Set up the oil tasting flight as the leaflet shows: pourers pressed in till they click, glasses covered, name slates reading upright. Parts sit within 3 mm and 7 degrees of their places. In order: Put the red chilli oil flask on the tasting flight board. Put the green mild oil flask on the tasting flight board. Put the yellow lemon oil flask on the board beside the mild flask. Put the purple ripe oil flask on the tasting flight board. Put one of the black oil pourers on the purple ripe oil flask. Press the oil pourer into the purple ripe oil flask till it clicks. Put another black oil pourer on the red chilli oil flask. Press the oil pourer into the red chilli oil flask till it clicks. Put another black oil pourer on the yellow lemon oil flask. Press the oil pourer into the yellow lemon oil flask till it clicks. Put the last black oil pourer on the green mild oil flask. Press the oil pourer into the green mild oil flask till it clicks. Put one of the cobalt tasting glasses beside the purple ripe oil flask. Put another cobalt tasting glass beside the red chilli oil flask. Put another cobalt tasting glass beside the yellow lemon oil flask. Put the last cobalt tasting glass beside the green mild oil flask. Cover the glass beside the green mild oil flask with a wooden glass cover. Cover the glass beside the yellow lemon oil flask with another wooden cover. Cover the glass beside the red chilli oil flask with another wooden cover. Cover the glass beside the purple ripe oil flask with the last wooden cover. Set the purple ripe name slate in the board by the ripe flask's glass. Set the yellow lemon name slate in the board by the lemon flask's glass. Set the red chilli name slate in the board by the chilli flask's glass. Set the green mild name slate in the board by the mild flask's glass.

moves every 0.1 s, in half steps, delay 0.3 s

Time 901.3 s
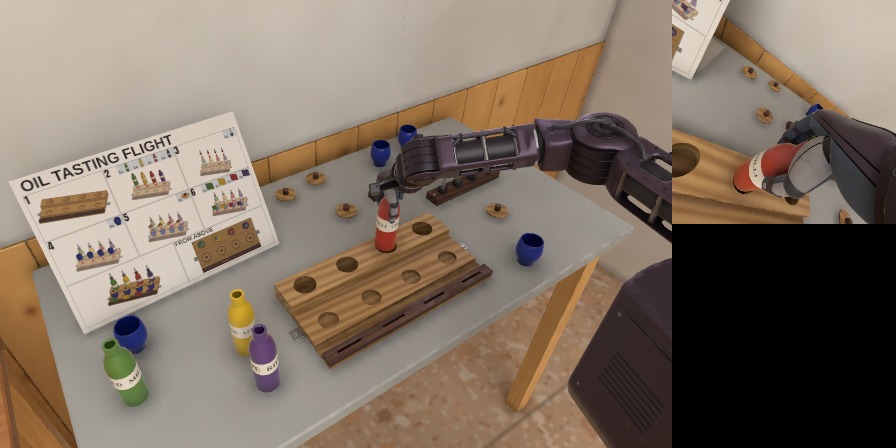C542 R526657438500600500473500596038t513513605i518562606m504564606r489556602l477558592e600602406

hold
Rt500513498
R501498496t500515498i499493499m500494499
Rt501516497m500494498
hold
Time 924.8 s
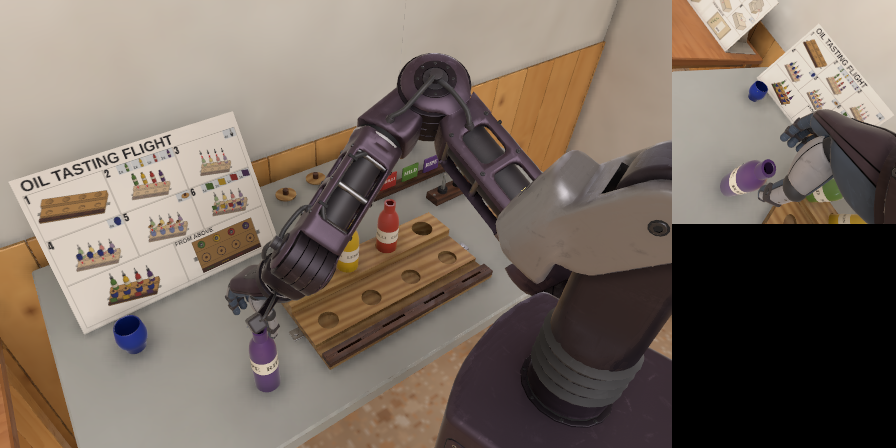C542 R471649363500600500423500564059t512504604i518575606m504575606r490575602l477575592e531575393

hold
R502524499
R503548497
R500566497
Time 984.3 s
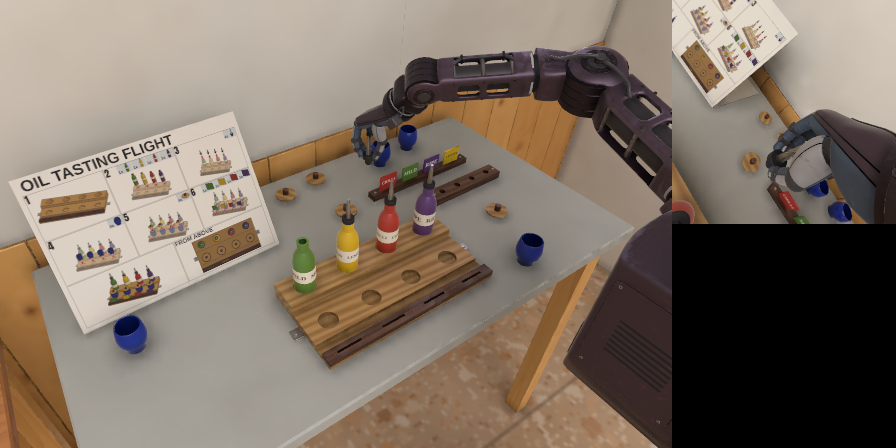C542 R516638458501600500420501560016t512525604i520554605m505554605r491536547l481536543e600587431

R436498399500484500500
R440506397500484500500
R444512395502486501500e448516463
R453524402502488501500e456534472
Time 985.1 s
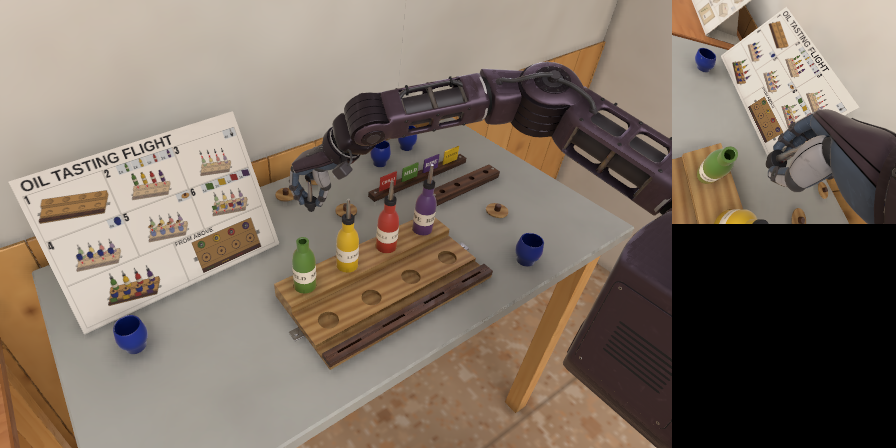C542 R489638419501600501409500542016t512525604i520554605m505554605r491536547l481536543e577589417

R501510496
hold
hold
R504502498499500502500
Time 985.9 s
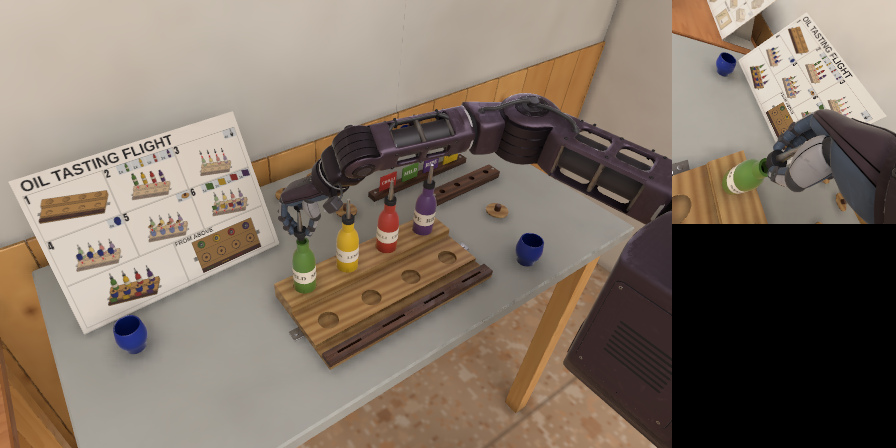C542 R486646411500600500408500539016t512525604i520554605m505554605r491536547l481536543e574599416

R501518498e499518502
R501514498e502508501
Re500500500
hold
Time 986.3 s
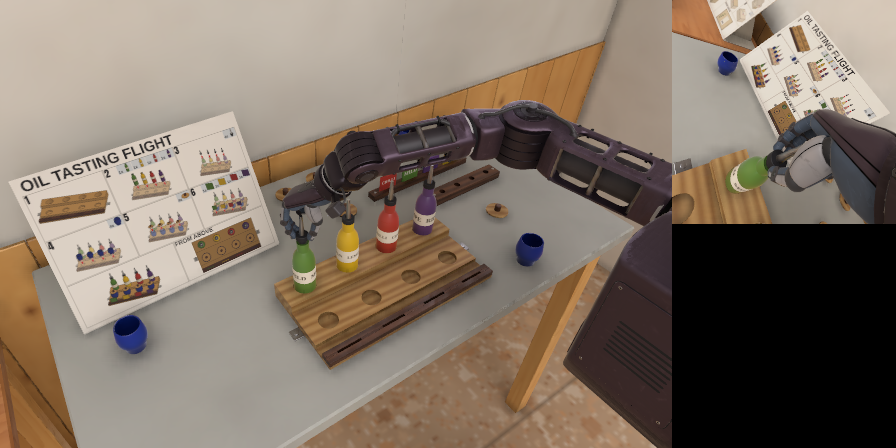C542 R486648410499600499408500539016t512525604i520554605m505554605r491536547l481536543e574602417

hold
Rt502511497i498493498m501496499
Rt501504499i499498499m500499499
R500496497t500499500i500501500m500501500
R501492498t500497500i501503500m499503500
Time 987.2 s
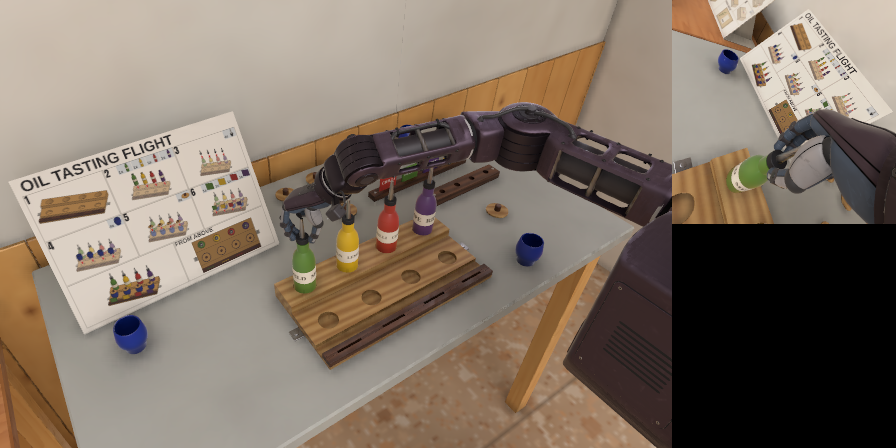C542 R486649411499600499408500539021t512522604i521556605m505556605r491536547l481536543e574603417

Ri499501500r500497504l501498504
Rt500499500m501501500r500499505l500499502
Rl501498503
Rt501504500i500496500m500496500r500500504l501499504
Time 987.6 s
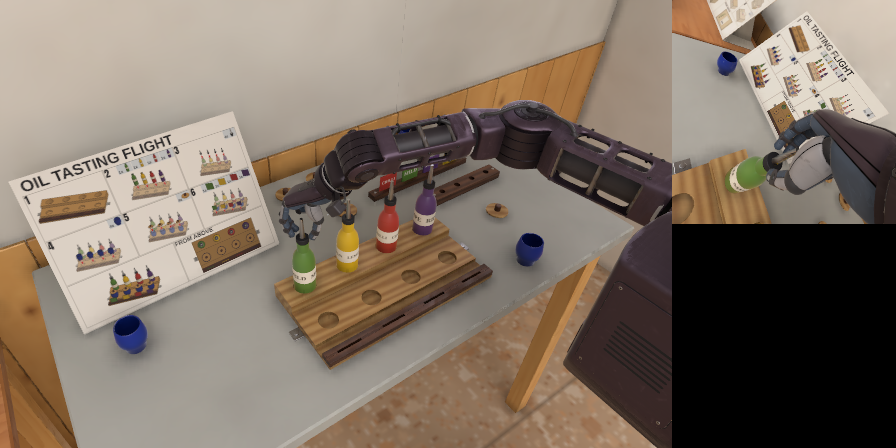C542 R486648411499600499408500539024t512521604i521558605m505557605r491535549l481535544e575602417

Rr500500503
Ri500496500
Rt500503500i500496500m500496500
Rt500503500i500496500m500496500
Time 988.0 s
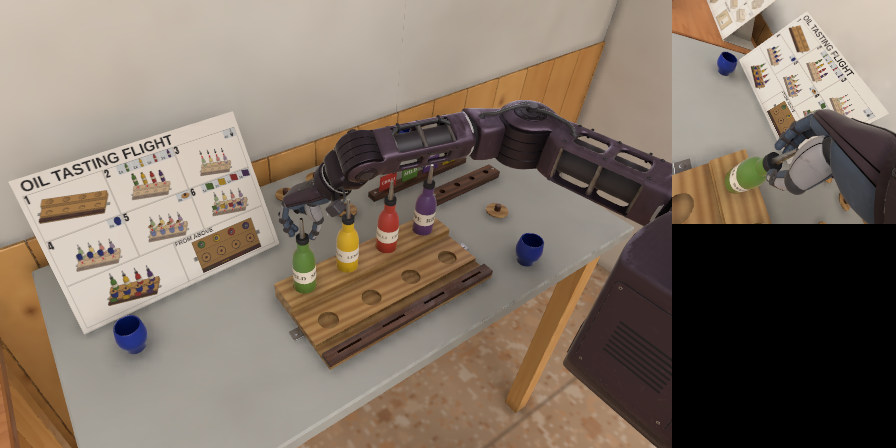C542 R486647411499600499408500539021t512523604i520557605m505556605r491533554l482532549e574602417

Ri500496500m500496500
R501502498t500503500i500497500m500501500
R501506498t500507498i499497499m500497499r500500499l500500499
R502512497t502519493i498492497m499491496r500500497l500500498
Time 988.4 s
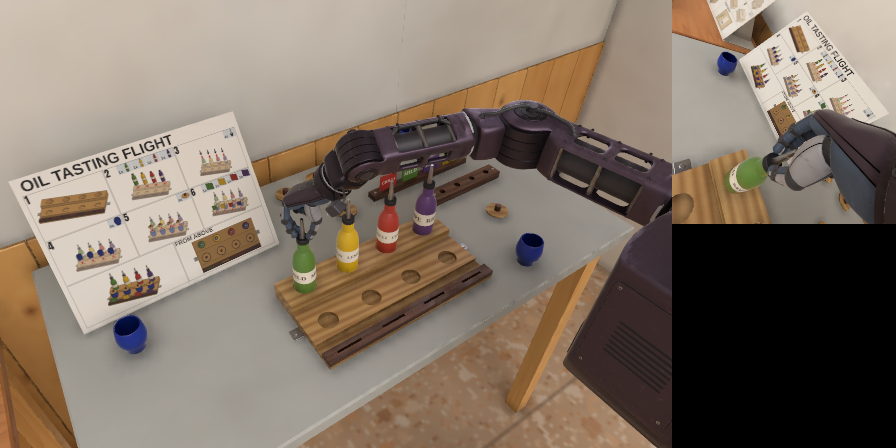C542 R486647411499600499408500539012t513527604i520552605m505552605r491534556l482533550e574602417

R501520496t503526487i498487494m499486493
R500524497t504527486i498486494m499485493l501500498
Rt504529484i497484493m500483491r500500498l501501498
R500516497t504530483r500500498
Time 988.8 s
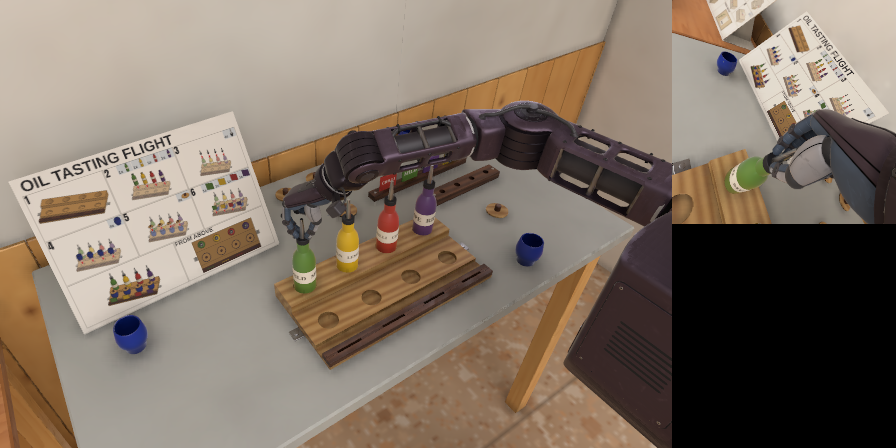C542 R486648411499600499408499539008t513530603i519550605m505552605r491534554l482533549e575602417

R500506497t504528485i497485494m500484492r500500498l500500498
R500498497t502525487i498487495m497485493r500500498l500500498
R501490496t502523489i499488495m497487493r500500498
Rt502520491i499490496m498489494r500500498l500500498
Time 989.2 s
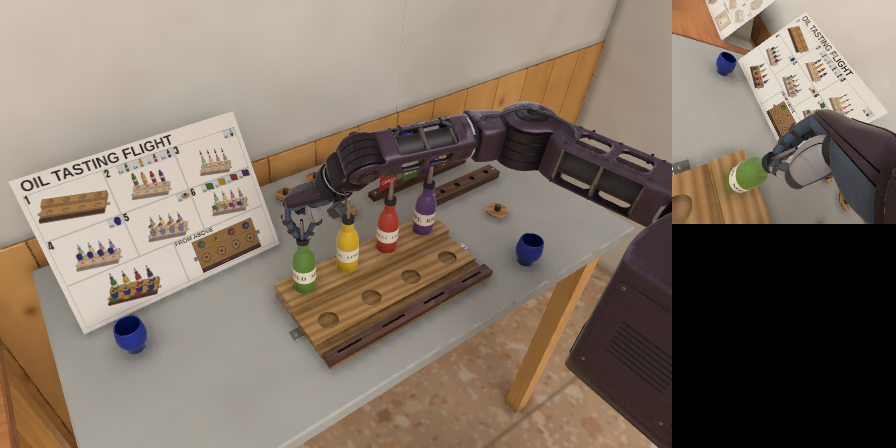C542 R486648411498600500408499539008t514530604i519550605m507552605r492534552l483533546e575603417

R502496497t501515494i500492497m501492496r500501498l500501498
R502504497
Rr500501499
Rt500514494m500493497r500501499l500501499
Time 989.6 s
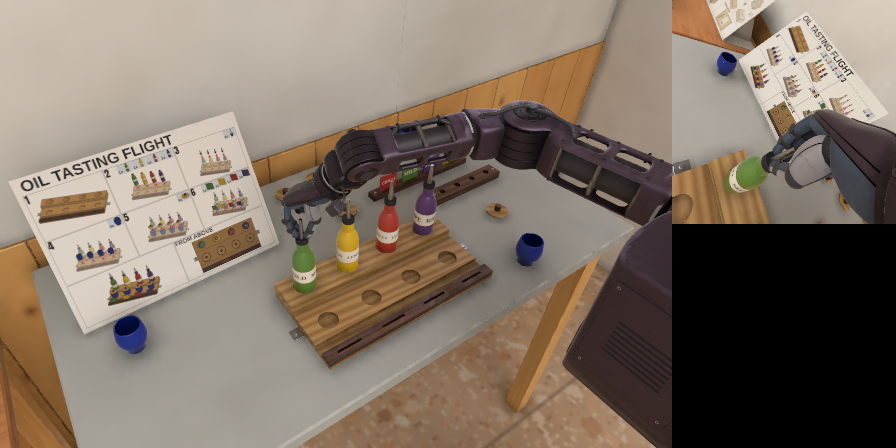C542 R486647411499600499408500539007t514530603i520550605m504550604r492534549l482533544e575602417

Rt499509496i498495498m500496498
Rt500510496
Rr500501499
Rt499502499i500503500m500503500r500500501l500500501
R500498497t498484502i501517502m500518502r500499505l500499503
R500490497t498471501i501524501m500524501l501498506
R501478498t499472501i500525500m500524500l500499504
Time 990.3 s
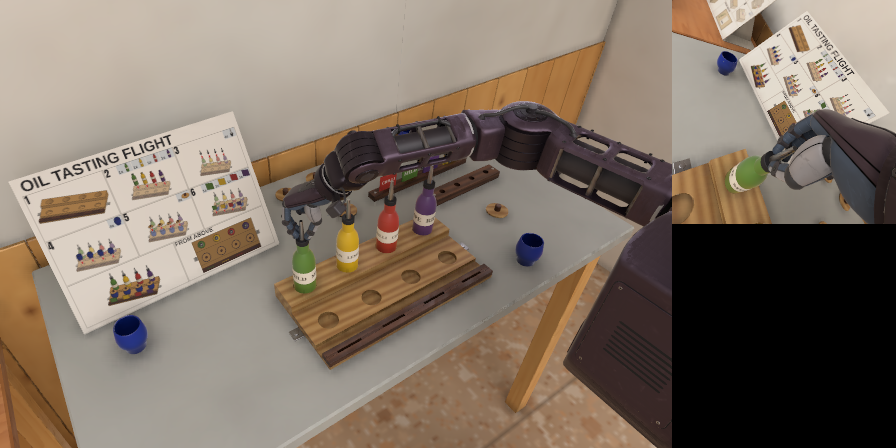C542 R486648411499600499408500539008t514530603i520550605m505550604r492535547l482535542e575602417

R501462498i499517498r500500502
R506446499500498500500i499507499r500500502l500500501
R523430502500492500500i500501500l500500501
R547424508500486500500r500500502l500500501
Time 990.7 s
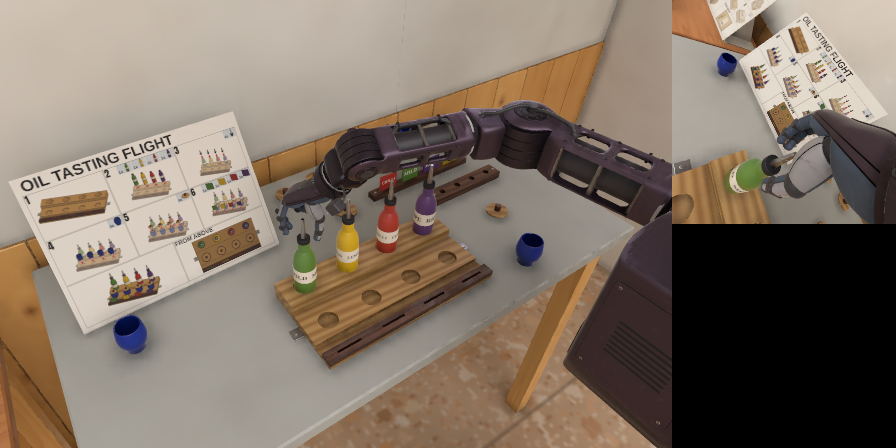C542 R486646410499600499408500539053t513507605i521572606m505572606r492534552l482533547e575601417

R576436515500480500500l500500501e572464551
R597456520500476500500e592476561
R609478522500474500500l501499501e602492561
R610492523501472498500
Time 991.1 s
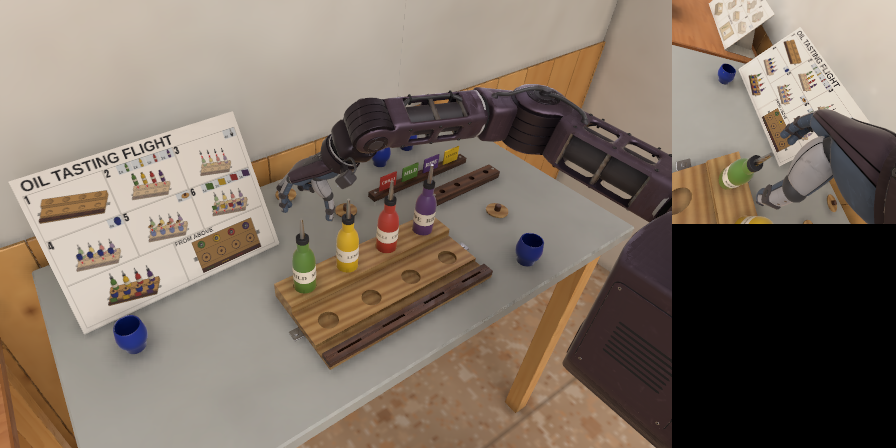C542 R490633411499600499406500534066t513500604i520579605m505578605r492534554l482533548e579595420

R612502524500470497500
R610508523500470497500
R612514521498468499500
R612518521498468499500
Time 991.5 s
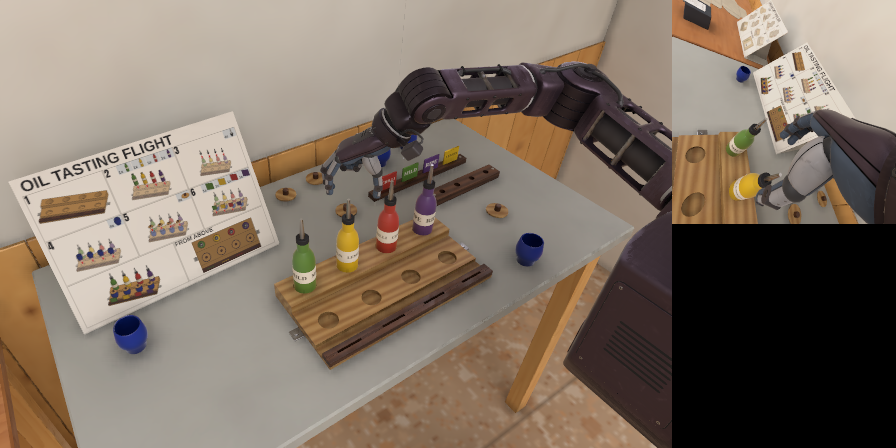C542 R511627416499600500401499517066t513500604i520578605m505578605r492534555l482533550e599593432

R610524520500466497500e608528513
R609526522500466497500e606528505
R607530520500466497500e602528497
R604534521498466499500e603530490
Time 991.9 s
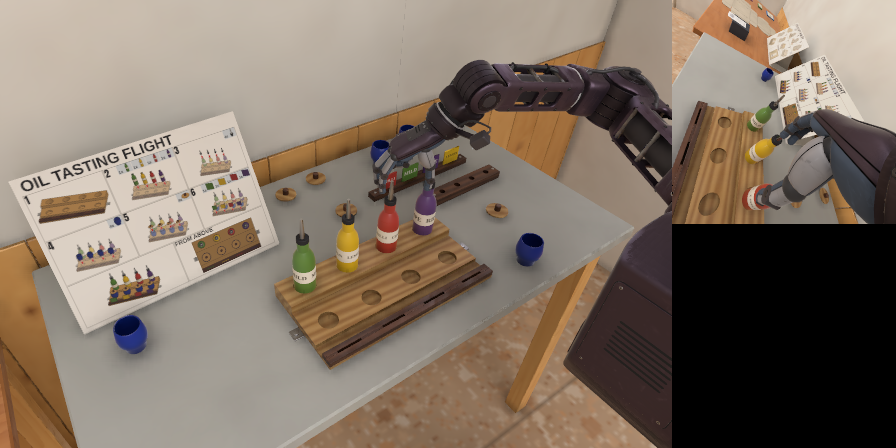C542 R534630421499600500400499495066t513500604i520578605m505578605r492534555l482532550e621598438

R604536521500466500500e598530483
R604538521501466498500
R603544520500468497500
R602548521500468497500
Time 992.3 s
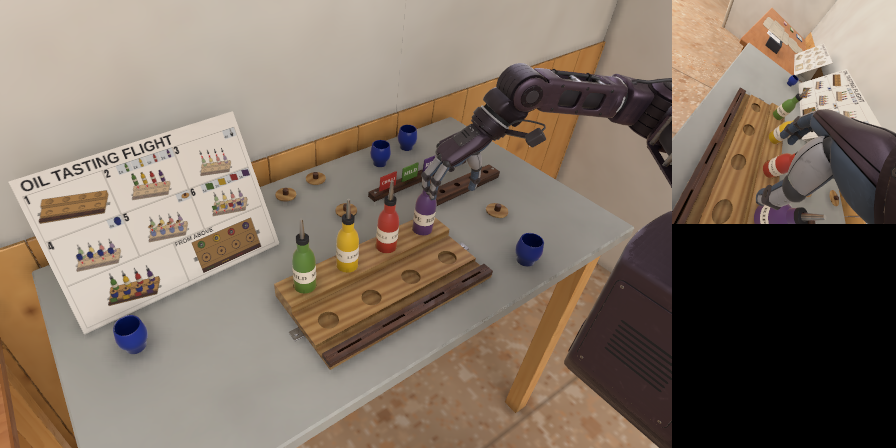C542 R556635425499600500404499472066t513500604i520578605m505578605r492534555l482532550e642604438

R600552520500470497500
R596556519501470498500
R591564518498472499500
R584570518498476499500
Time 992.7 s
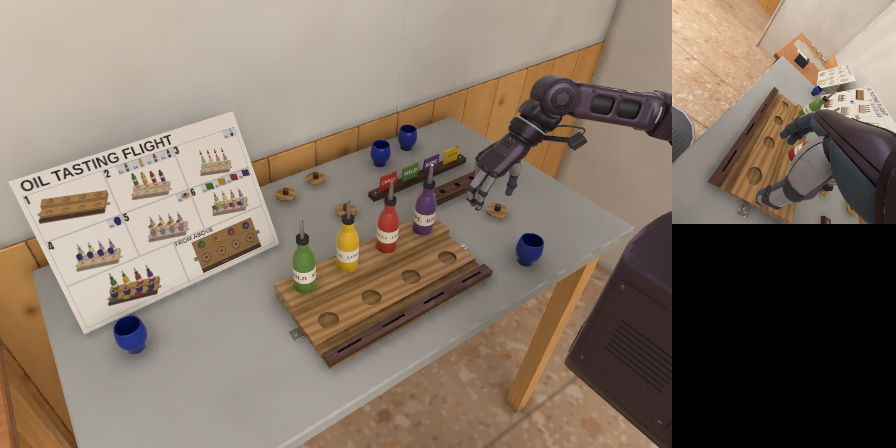C542 R577644430499600500413500451066t513500604i520578605m505578605r492534555l482532550e660609432

R569576514501478498500
R553576510501482498500
R529566504501488498500
R512550501501492498500
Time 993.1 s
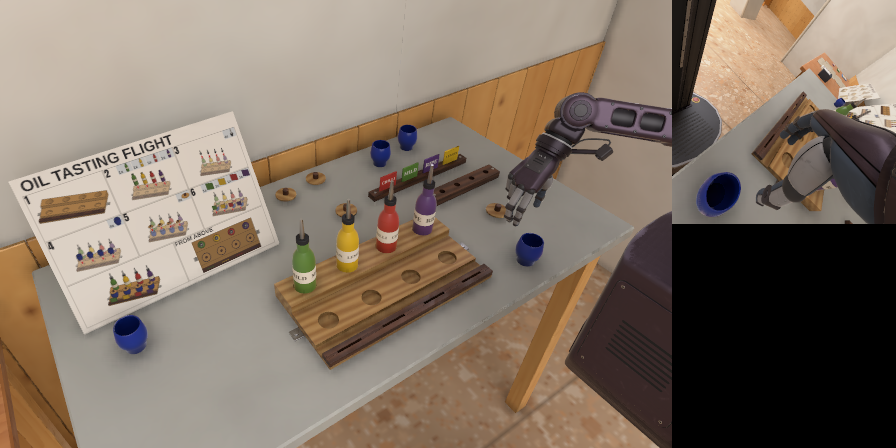C542 R596656434499600499424499435066t513500604i520578605m505578605r492534555l482532550e672613425

R503528500
hold
hold
hold
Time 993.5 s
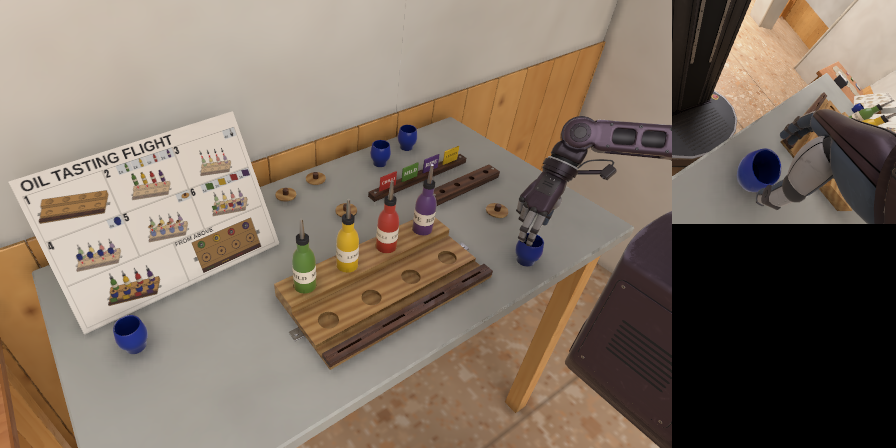C542 R603670436500600500431500428066t513500604i520578605m505578605r492534555l482532550e674616423

hold
hold
R496500499
hold
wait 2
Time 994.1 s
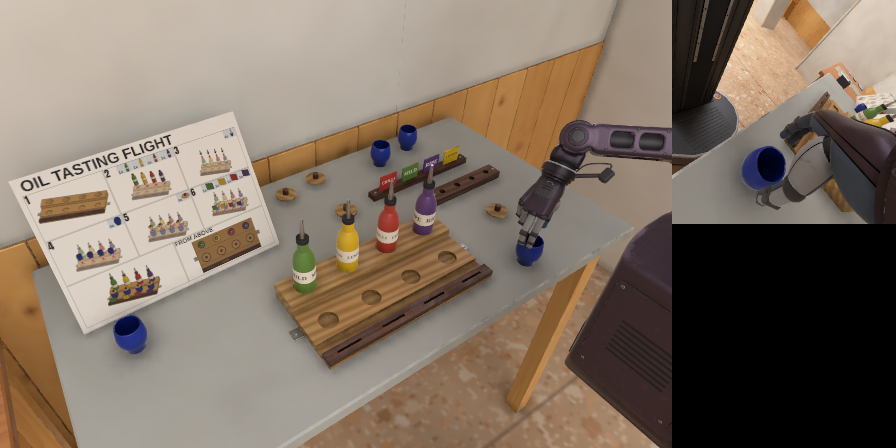C542 R603671436500600500431500428066t513500604i520578605m505579605r492534555l482532550e674616423

R497522498
R495544496e491506506
R495552496e492510504
R497540498
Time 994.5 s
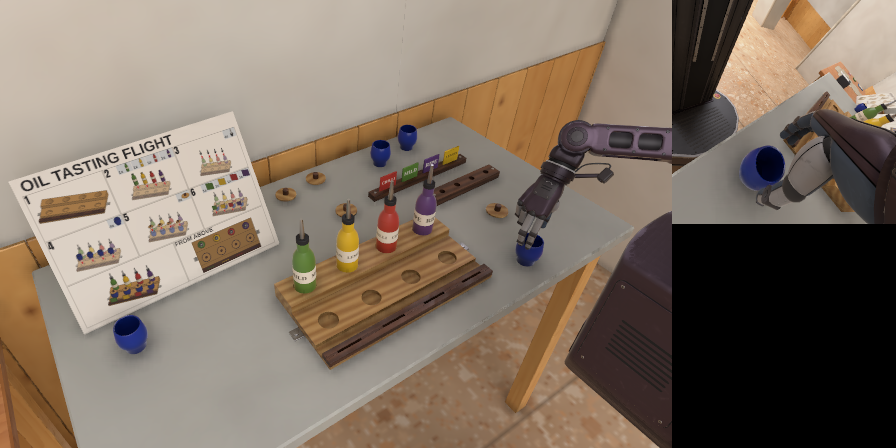C542 R603671436500600500431500428066t513500604i520578605m505579605r492534555l482532550e674617424

R500524497
R500508497
hold
hold
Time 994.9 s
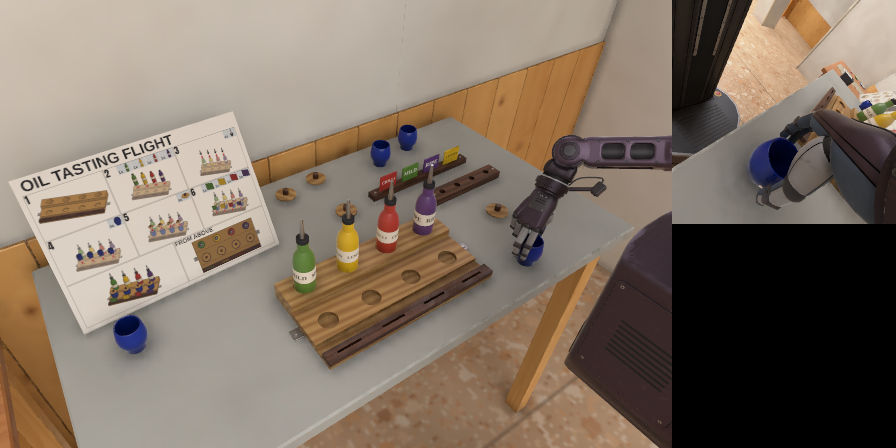C542 R602680435500600500431500428066t513500604i520578605m505578605r492534555l482532550e672619425

hold
Rt500512500i500488500m500488500
Rt500505500i500498500m500498500
Rt500504500i500497500m500497500
Rt500504500i500496500m500495500
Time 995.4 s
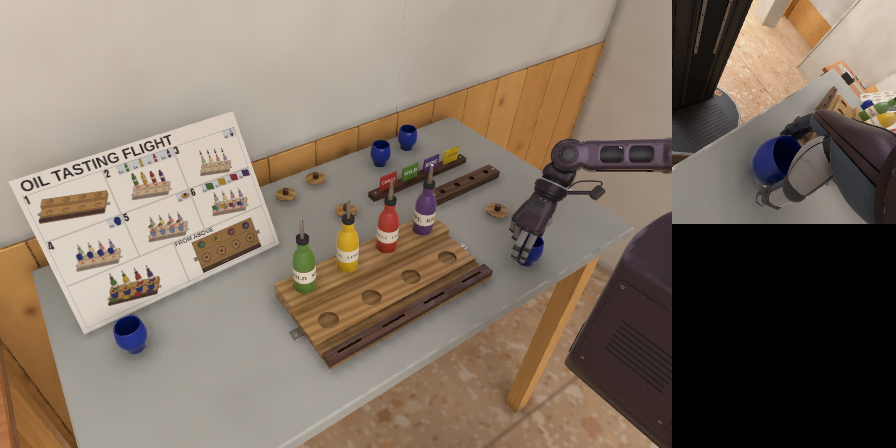C542 R602681435500600500431500428066t513500604i520578605m505579605r492534555l482532550e672619425

Ri500496500m500495500
Ri500496500m500495500
Ri500499500m500499500
Rt500506500i500497500m500497500r500500499
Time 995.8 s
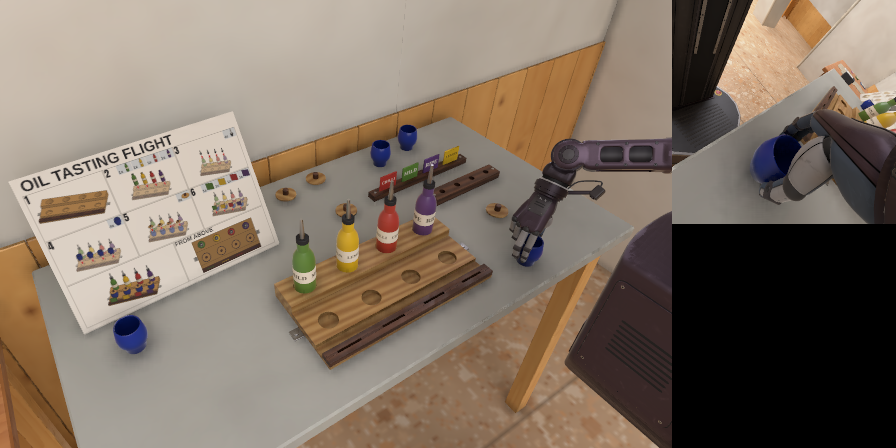C542 R602681435500600500431500428053t513507604i520572606m505572605r492534555l482532550e672619424

Rt501512499i499495499m500495499r500500497l500500498
Rt501514499i499494500m500494499l501500498
R494488498t501514498i499492499m500493498
R487466498500504500500r500500498l501500498
R467446498500508500500m500492499r500500498
R438438496500512500500t500514498m500493499r500500498l500500498
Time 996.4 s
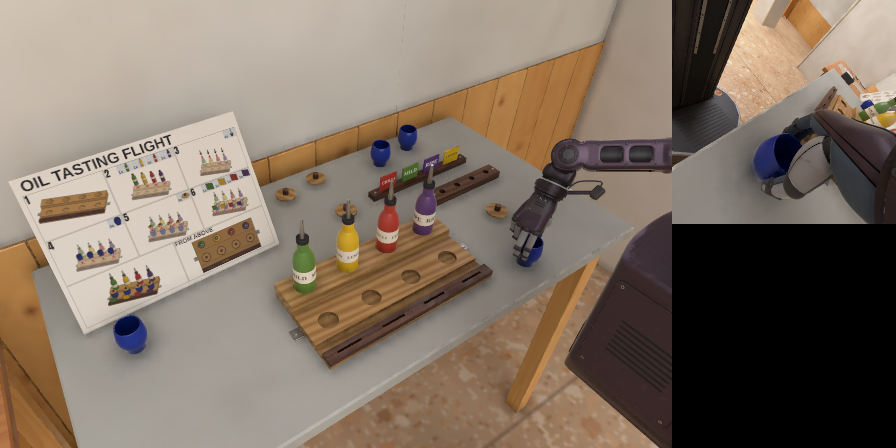C542 R602681435500600500431500428044t513511605i520569605m505568605r492534553l483532548e672619424

R411440496499516502500
R396452495500520500500r500500498l500500498
R389466494500522500500
R388482493500522500500e420500533
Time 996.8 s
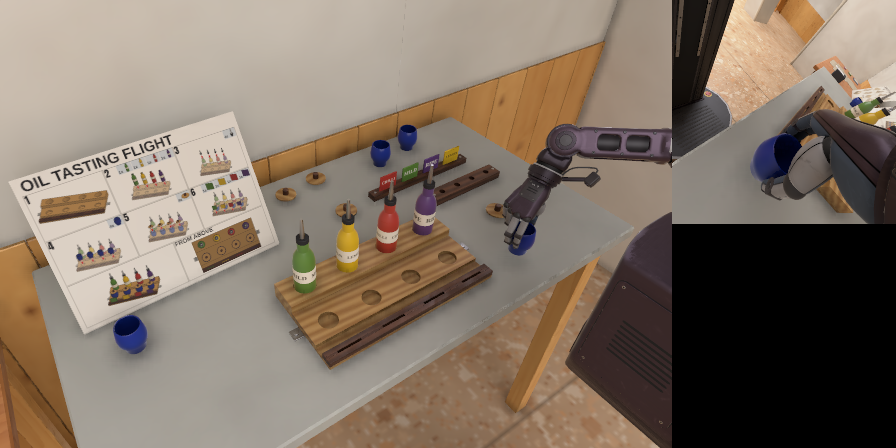C542 R594671435500600500427500432044t513511605i520568605m505567605r492534551l483532546e670618426

R396504492500520503500t501513499i500494500m500494499r499501498l500501499e422502527
R408530493502518501500e428514519
R435548494502514501500t501512499
R466550495r500501499l500501499
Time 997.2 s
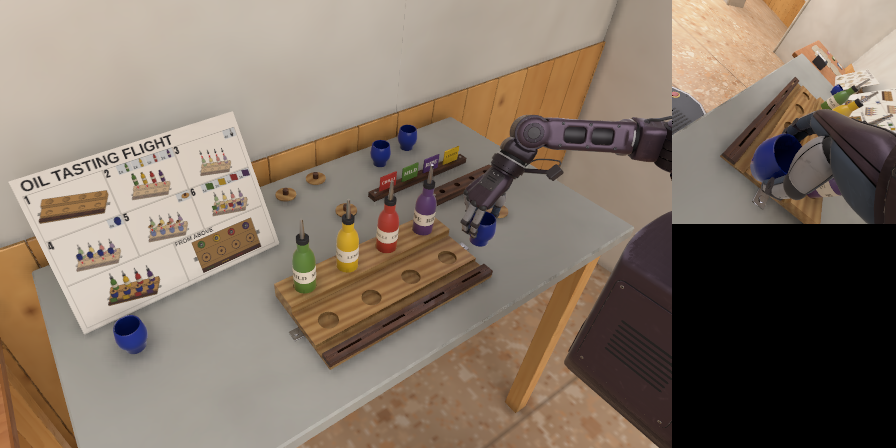C542 R572665434500600500417500444044t512511604i520568605m505567605r492534549l483532544e655618433

R490538497500504503500t501511498m500495499
R500520497i499494499r500501499
Rt501510499i499495499l500501500
Rt501511499
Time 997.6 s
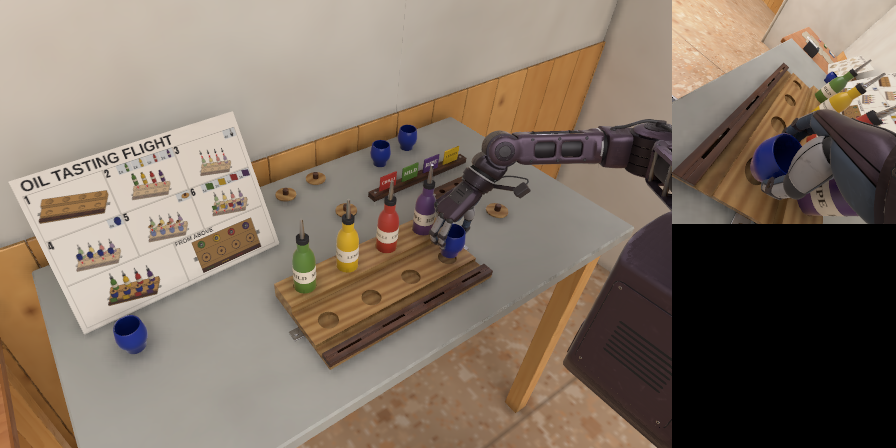C542 R560674434500600500413500451044t513511605i520568606m505567605r491535547l482534543e644622436

hold
Rt501513499i499494500m500494499
hold
hold
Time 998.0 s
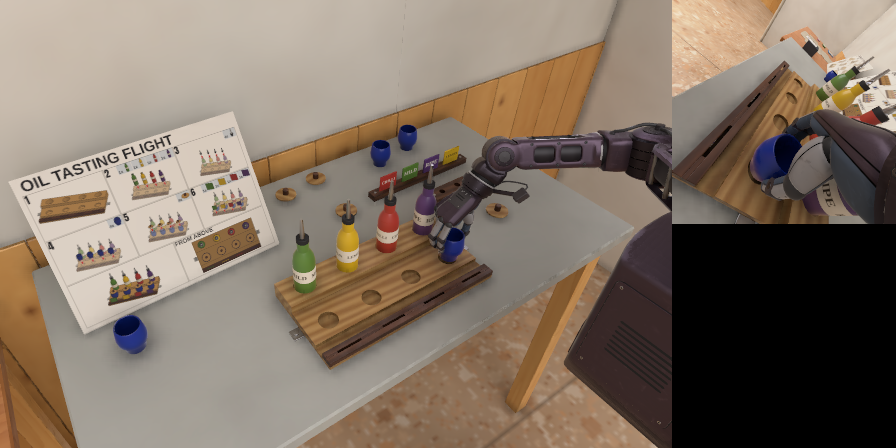C542 R560676434499600500413499451044t513511604i520568605m505567605r491536547l482535543e644623436

hold
Rt500512499
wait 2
R500502500
R500506500t501511498i500494499
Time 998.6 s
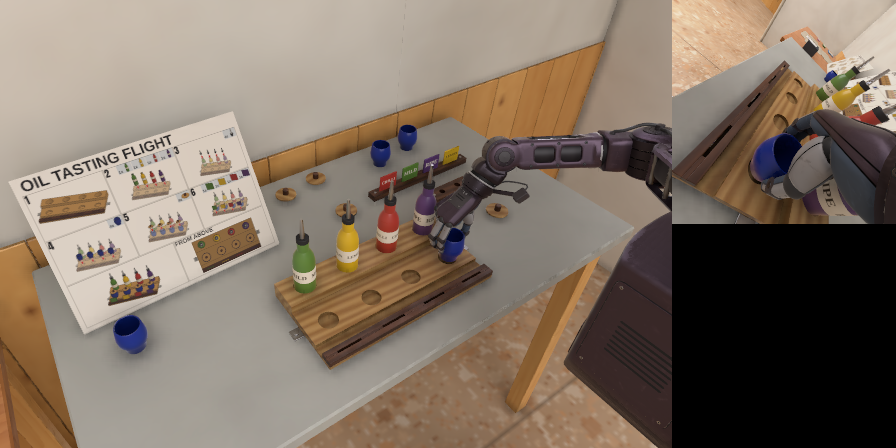C542 R560676434499600500413499451044t513511605i520568606m505567605r491536547l482535543e644623436

R498510499
R498512499m500495499
R500514497
R500512497
R500508497
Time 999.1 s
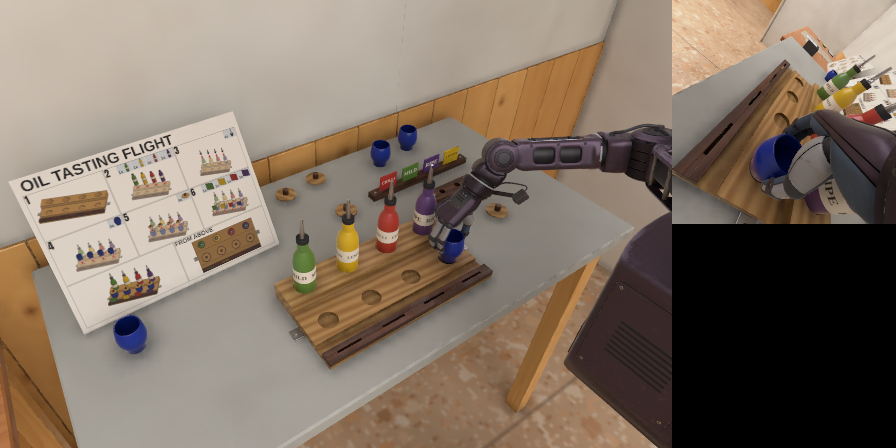C542 R560677434499600500413499451044t513511604i520568605m505567605r491536547l482535543e644624435

hold
hold
Rt500508499i499496500m500496499
R500498497t500503500i500499500m500499500
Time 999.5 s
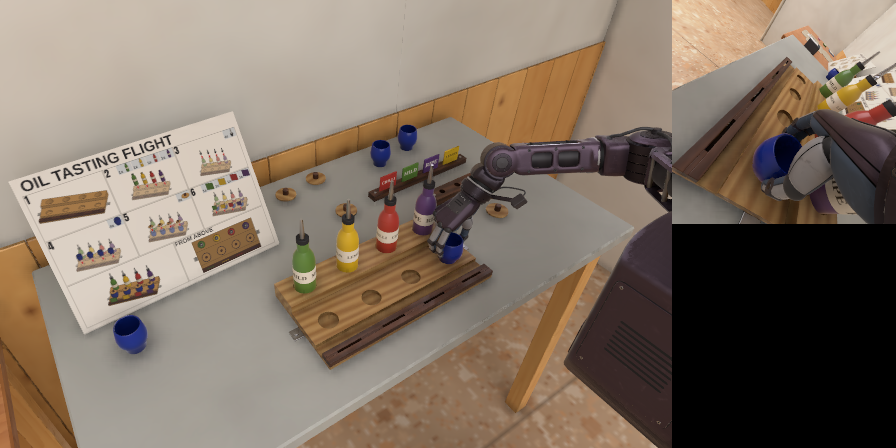C542 R560679434499600500413499451044t513511604i520568605m505567605r491536547l482535543e643625435

R500490497t500499500i500501500m500501500
R500478497t500497500i500503500m500503500
R500462497t500495500i500505500m500505500
R501448498501504498500t500490500i500510500m500511500r500499503l500499503
R508428503501516498500t500492500i500508500m500509500
R517416508500528500500m500505500r500498506l501498505
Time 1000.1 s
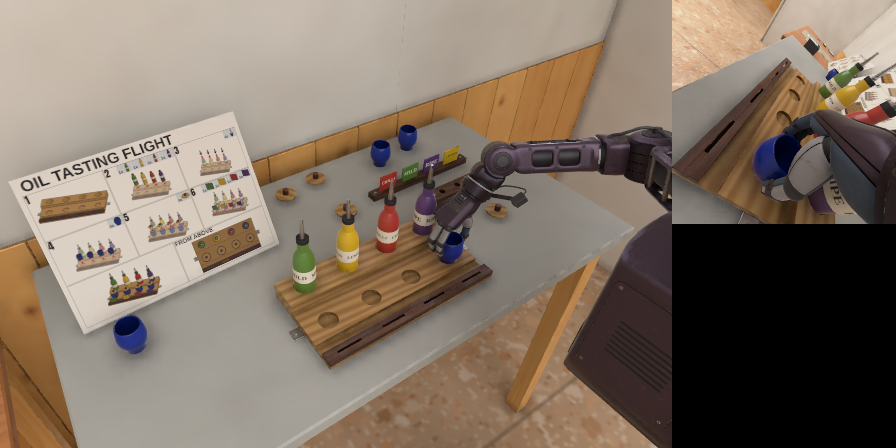C542 R560678434499600500413499451048t512509604i520570605m505569605r491536547l482535543e644624435

R537428518500536500500i500501500l500500503e556456492
R557452528500538500500r500500503
R565476536500538500500r500500502l500500501
R563490540498538499500r500500502l500500501
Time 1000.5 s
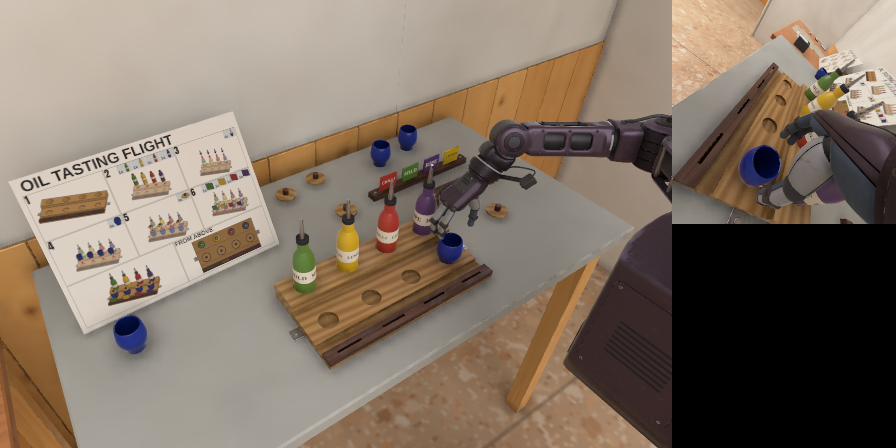C542 R562664435500600500408500460066t512500604i520579605m505579605r492534550l482534546e648618436

R558498543498538499500
R554500545500538500500l500500501
R550504547500538500500r500500501
R547506548500538500500
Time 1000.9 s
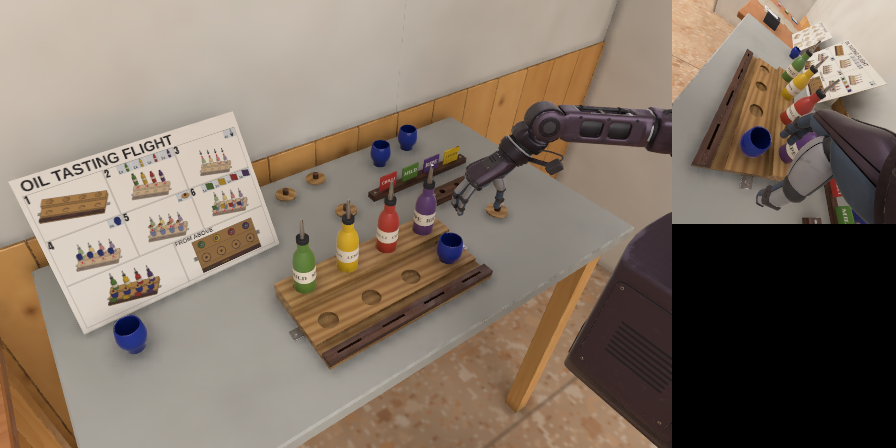C542 R574658442500600500401500486066t512500604i520579605m505578605r492534554l482534548e661613432

R541506548500538500500l501499501
R537506550501538498500
R534508555501538498500
R531510558501536498500
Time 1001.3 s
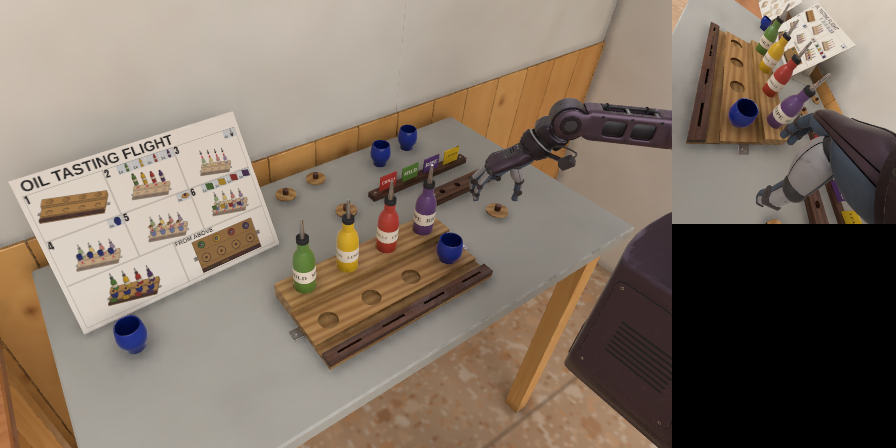C542 R585659452500600499401500513066t512500604i520579605m505578605r492534555l481534549e670612427

R529510562500538500500
R526510562503538500500
R521510566503538500500e490498507
R517512570501538498500e480498513
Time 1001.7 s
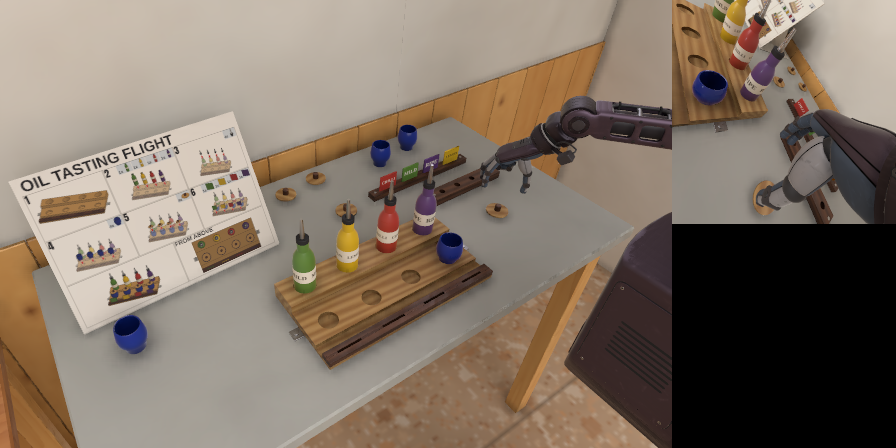C542 R592660463500600499408500539066t512500604i520579605m505578605r492534556l482533550e673612425

R514512578500538500500
R510514583500538500500
R504512585503536500500
R500512583503530500500
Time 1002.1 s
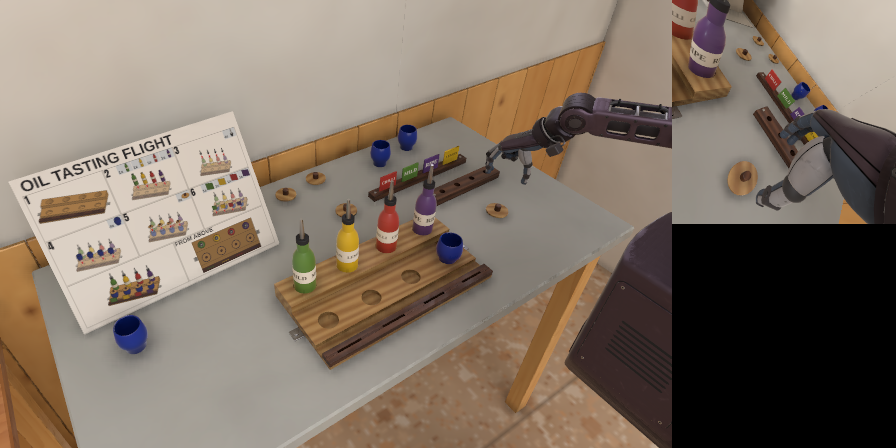C542 R597663477500600500422500562066t512500604i520579605m505578605r492534556l482533550e671612426

R498508553503520500500
R497502520
hold
hold
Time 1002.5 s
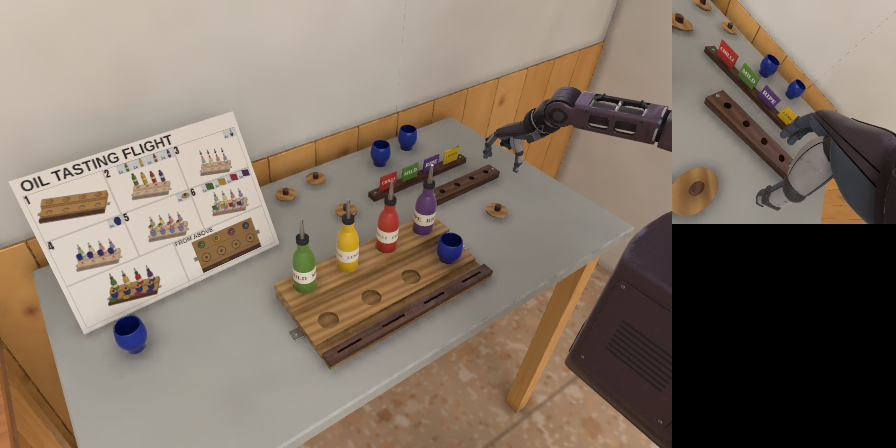C542 R599666495500600499439500580066t512500604i520579605m505578605r492534556l482533550e662614431

hold
B501497503
B503489513
B507478527
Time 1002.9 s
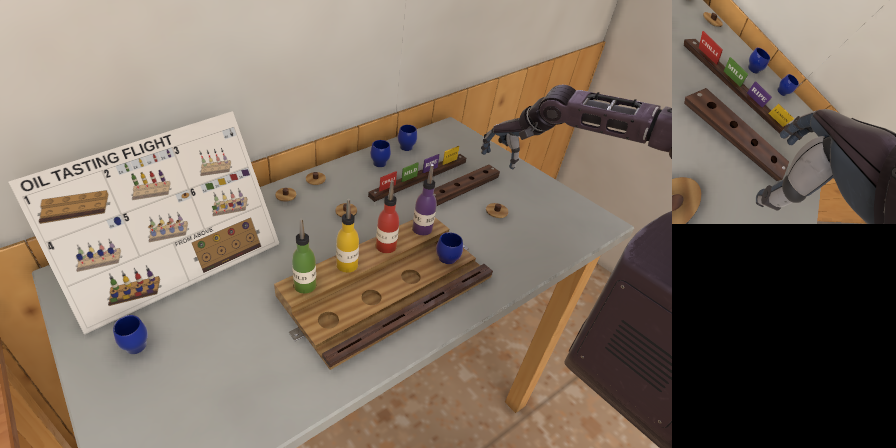C542 R599666497500600500442500582066t512500604i520579605m505578605r492534556l482533550e660615432

B511467542
B514457553
B517450562
B518447567
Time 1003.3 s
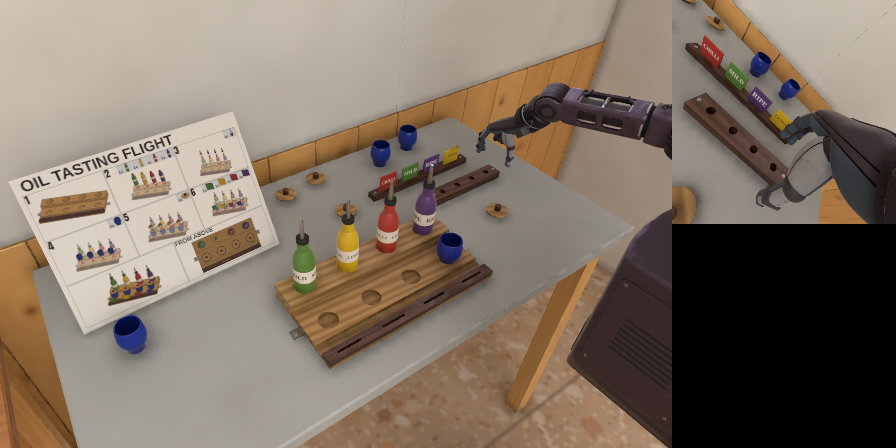C542 R595665500500600501439499579066t512500604i520579605m505578605r492534556l482533550e659615437

B519445569
B518447566
B517451562
B515458553
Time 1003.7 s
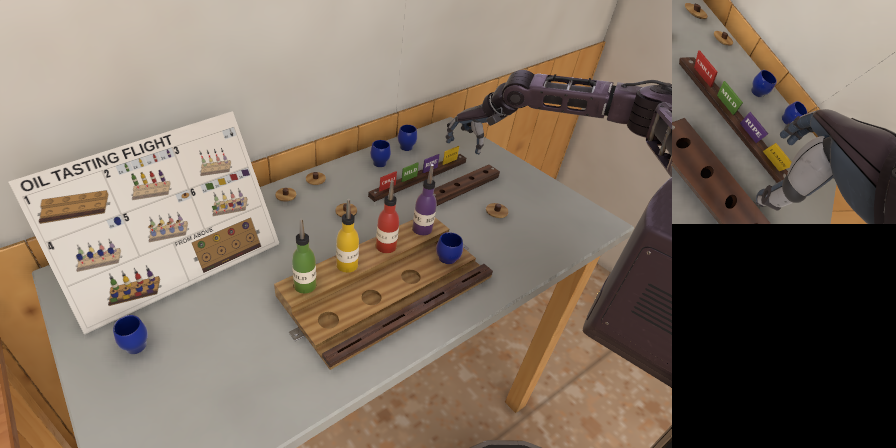C542 R578666513500600500426500568066t512500604i520579605m505578605r492534556l482533550e651615462

B511467541
B507478528
B503489514
hold
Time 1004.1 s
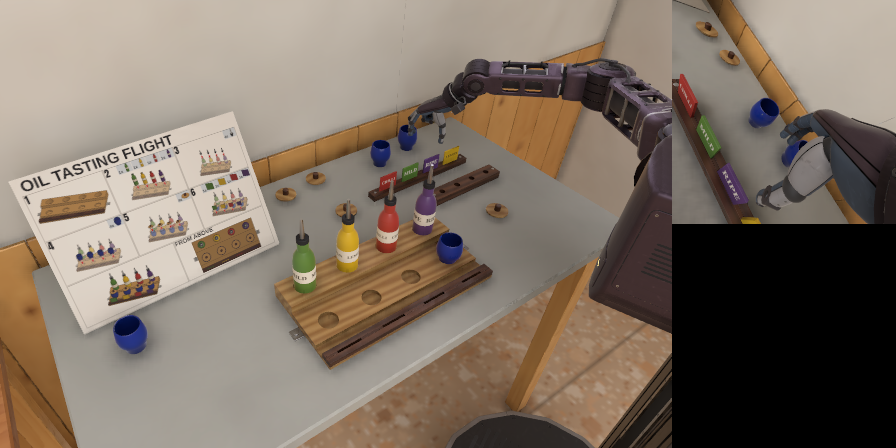C542 R557666524500600500415500553066t512500604i520579605m505578605r492534556l482533550e638615486

hold
hold
hold
R502494526500512500500
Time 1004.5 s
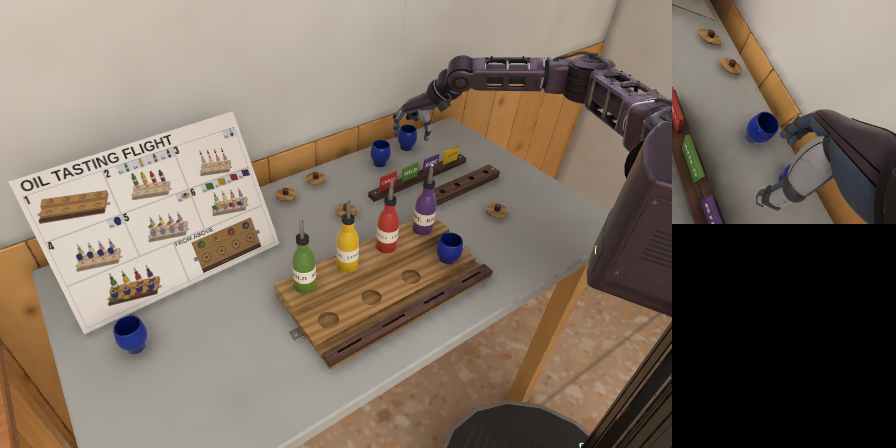C542 R550666525500600500413500549066t512500604i520579605m505578605r492534556l482533550e634615493

R501486549500524500500
R501484558500532500500
R501490554500534500500
R503496553500534500500
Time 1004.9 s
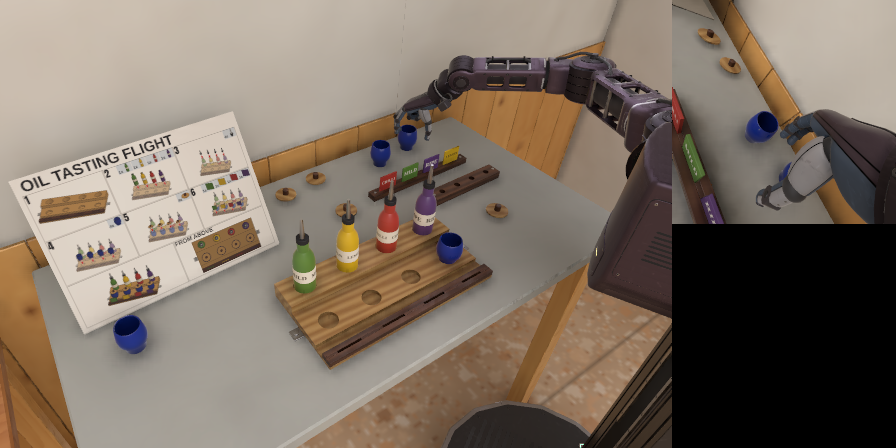C542 R551666527500600500414500551066t512500604i520579605m505578605r492534556l482533550e634615492

R502502551502534499500
R500514547502532499500
R500526543502530499500
R500532527503522501500
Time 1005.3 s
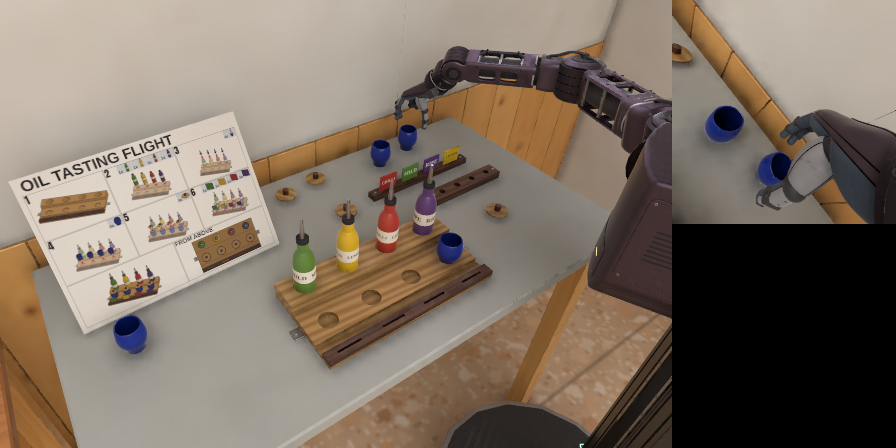C542 R551664539500600499428500569066t512500604i520579605m505578605r492534556l482533550e628614492

R501532511503514501500
R503520501
R501508497
R500500496500500500500
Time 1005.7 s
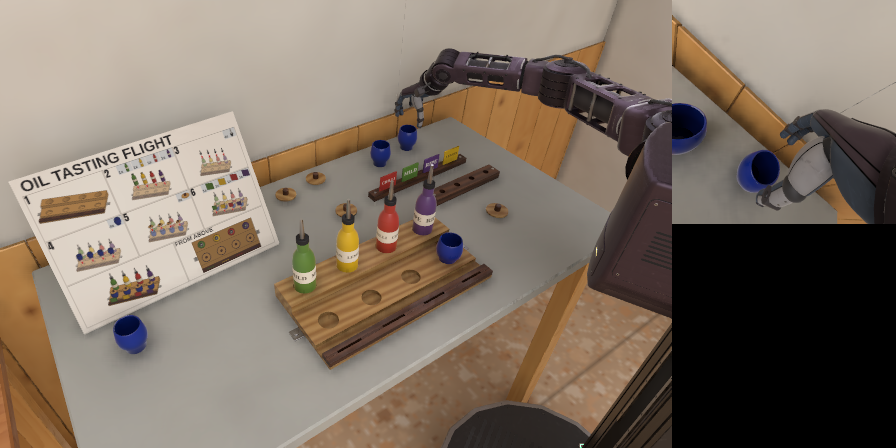C542 R551669548500600500443500582066t512500604i520579605m505578605r492534556l482533550e620617491

R500498496
hold
R501510497
R502532495
